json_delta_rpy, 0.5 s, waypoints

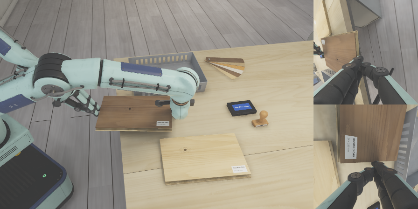R 552 -744 58, 35 21 -91, 75 52 40, 0, tips 0 25 171, 15 25 190, -15 30 192. L 380 -427 44, 35 -51 -79, -45 65 -62, 0, tips 0 -16 174, 15 -15 190, -15 -16 190. Camera -46 -1057 777, 59 41 -70, 57 -82 1

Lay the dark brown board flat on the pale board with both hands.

{"right": {"position": {"x": -3.7, "y": 13.7, "z": -2.2}, "rotation": {"roll": 1.3, "pitch": 0.6, "yaw": 3.2}, "thumb": {"thumb_x": 0.0, "thumb_y": 14.2, "thumb_z": -13.5}, "index": {"index_x": 0.0, "index_y": -10.3, "index_z": 0.3}, "middle": {"middle_x": 0.0, "middle_y": -11.5, "middle_z": -1.9}}, "left": {"position": {"x": 11.4, "y": -11.9, "z": 6.9}, "rotation": {"roll": -1.6, "pitch": -1.2, "yaw": 0.5}, "thumb": {"thumb_x": 0.0, "thumb_y": -24.4, "thumb_z": -19.3}, "index": {"index_x": 0.0, "index_y": -0.8, "index_z": 0.4}, "middle": {"middle_x": 0.0, "middle_y": -3.2, "middle_z": 0.9}}}
